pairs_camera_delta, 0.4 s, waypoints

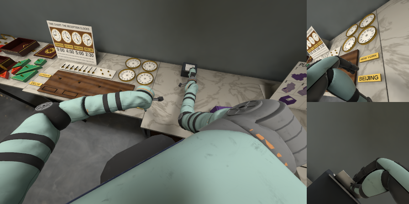R 297 -246 819, 19 -38 90, 16 -90 -42, 0, tips 13 36 103, 18 45 105, 4 45 104. L -63 9 590, 2 58 81, 41 74 -54, 78, tips 13 6 104, 18 -84 106, 3 -85 105. Base. Head -26 57. Camera 664, 1 -52 -86

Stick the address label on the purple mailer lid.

R: position x=+2 y=-23 z=-29 rotation rx=+0.0 ry=+0.1 rz=+0.0 grip=+1 thumb thumb_x=+1 thumb_y=+9 thumb_z=-4 index index_x=+0 index_y=-7 index_z=-3 middle middle_x=+0 middle_y=-3 middle_z=-1 | L: position x=+0 y=+0 z=-1 rotation rx=+0.0 ry=+0.0 rz=+0.0 grip=-1 thumb thumb_x=+0 thumb_y=-1 thumb_z=+0 index index_x=+0 index_y=-1 index_z=+0 middle middle_x=+0 middle_y=+0 middle_z=+0 | base forward=+0 left=+0 turn_left=+0.0 | head pan=+0.1 tilt=+0.0
